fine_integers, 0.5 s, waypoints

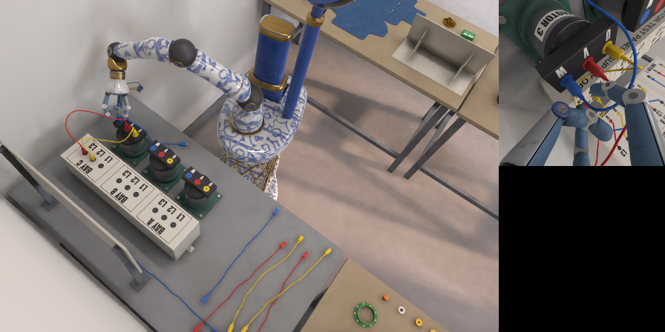R 345 -450 190, 67 28 -69, 63 27 73, 32, tips 0 28 100, 20 10 144, -20 10 144. Base. Camera 1003 319 1488, -47 -13 -87, -42 91 8
34452,-45003,18965,14058,21188,9151,3204,0,2777,10041,1965,1007,14404,-1974,1015,14425,0,0,0

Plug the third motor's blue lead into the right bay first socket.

34452,-45009,18869,14059,21189,9152,3317,0,2844,10208,1940,1128,14633,-2024,1094,14603,1,-6,0
